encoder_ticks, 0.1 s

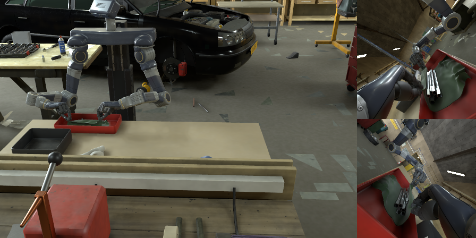R joints 61 23 -36 88 90 -105 -98, 425 -203 894, 33 54 -77, -10 83 54, 0, tips 15 41 125, 22 53 126, 6 49 126, -10 43 56, -22 42 51. L joints 54 24 -71 100 85 -65 -82, 431 -10 904, 32 -55 -77, 11 83 -55, 0, tips 15 -42 125, 26 -48 125, 7 -51 126, -10 -43 56, -22 -42 51. Torso joints 559. Base. Camera 2220 527 1744, -90 -5 -43, -5 100 -1
2743,2306,1635,3048,3073,858,935,0,15,41,125,22,53,126,6,49,126,-10,43,56,-22,42,51,2665,2318,1240,3190,3015,1311,1121,0,15,-42,125,26,-48,125,7,-51,126,-10,-43,56,-22,-42,51,559,0,0,2048

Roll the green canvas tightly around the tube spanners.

2755,2287,1637,3056,3068,855,919,0,19,69,113,20,39,120,5,35,118,-10,43,56,-21,41,52,2704,2281,1218,3207,2986,1299,1102,0,18,-70,113,19,-35,118,5,-37,119,-11,-43,56,-21,-41,51,559,0,0,2048
